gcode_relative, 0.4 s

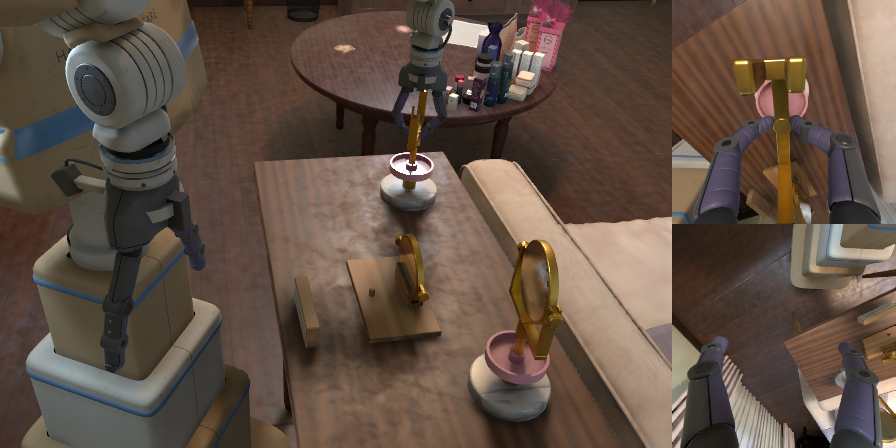R 305 -298 337, 0 0 -100, 0 100 0, 126, tips 0 -74 146, 0 74 147. L 384 493 150, 2 -2 -100, 99 11 2, 14, tips 0 13 144, 0 -17 146. Base. Camera 610 -703 791, -25 77 -59, 94 34 5

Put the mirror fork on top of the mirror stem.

T2 G91 G1 X-0.2 Y0.0 Z-8.1 A0.0 B0.0 C0.0 S0.0
T2 M100 (index) 0.0 0.1 -1.0
